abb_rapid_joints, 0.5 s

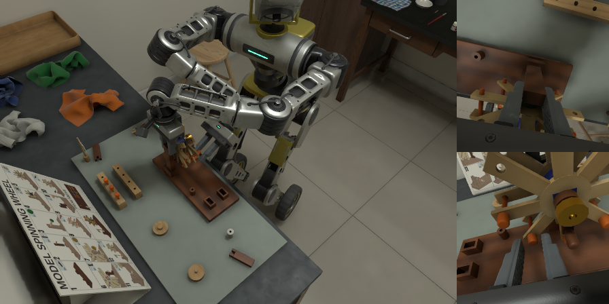R joints 106 -5 -119 114 -133 100 139, 436 9 90, 86 -18 -48, -22 -97 -3, 24. L joints 94 -2 -80 61 87 -100 50, 499 -52 145, 3 0 -100, -22 -97 0, 25. Torso joints 305. Base. Camera 944 473 938, -52 -36 -77, -59 81 2
T_ROB_R: MoveAbsJ [105.6,-4.7,-119.2,114.4,-133.2,99.5,139.1], vmax, fine, tool0;
T_ROB_R: g_MoveTo 24.2;
T_ROB_L: MoveAbsJ [93.8,-2.2,-80.0,60.6,87.0,-99.6,49.6], vmax, fine, tool0;
T_ROB_L: g_MoveTo 24.9;
Set_torso [305.1];
Set_base [0.0,0.0,0.0];

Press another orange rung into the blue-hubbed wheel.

T_ROB_R: MoveAbsJ [108.3,-1.9,-114.9,121.1,-130.6,99.3,137.3], vmax, fine, tool0;
T_ROB_R: g_MoveTo 24.1;
T_ROB_L: MoveAbsJ [93.6,-2.4,-80.0,60.1,87.3,-99.9,49.1], vmax, fine, tool0;
T_ROB_L: g_MoveTo 0.1;
